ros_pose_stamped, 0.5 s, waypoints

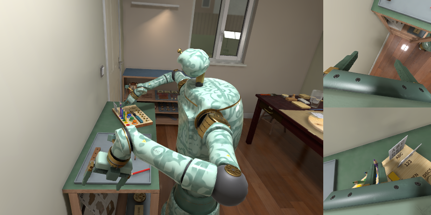R 496 -501 113, 70 -7 -71, -11 -99 -1, 8. L 486 372 220, 42 -9 -90, -90 -16 -41, 105. Base. Camera 367 873 735, -11 -90 -41, -99 10 6
right_pose: {position: {x: 0.4957, y: -0.5006, z: 0.1130}, orientation: {x: 0.923, y: -0.051, z: 0.381, w: 0.018}}
right_gripper: {position: 0.0079}
left_pose: {position: {x: 0.4857, y: 0.3718, z: 0.2204}, orientation: {x: -0.737, y: 0.639, z: -0.193, w: 0.108}}
left_gripper: {position: 0.1053}
base: {forward: 0.0000, left: 0.0000, turn_left: 0.000}

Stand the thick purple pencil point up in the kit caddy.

right_pose: {position: {x: 0.4949, y: -0.5001, z: 0.1106}, orientation: {x: 0.921, y: -0.049, z: 0.386, w: 0.017}}
right_gripper: {position: 0.0080}
left_pose: {position: {x: 0.4857, y: 0.3721, z: 0.2203}, orientation: {x: -0.737, y: 0.639, z: -0.193, w: 0.108}}
base: {forward: 0.0000, left: -0.0001, turn_left: 0.000}
